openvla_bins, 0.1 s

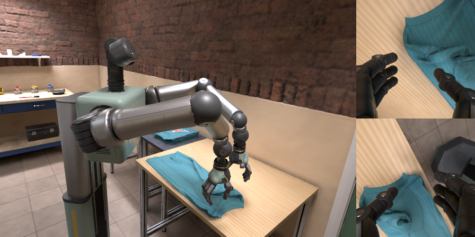R 170 345 947, -4 95 29, -97 3 -25, 59, tips 0 -39 145, 23 38 147, 0 38 147, -23 38 147. L 302 295 1115, 3 93 37, -99 -2 13, 60, tips 0 40 145, 23 -38 147, 0 -38 147, -23 -38 147. Base. Camera 737, 4 -95 -30

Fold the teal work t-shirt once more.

128 128 134 128 115 124 121 128 128 128 128 128 128 128 128 128 128 128 128 133 129 129 126 115 126 122 128 128 128 128 128 128 128 128 128 128 128 128 128 128 128
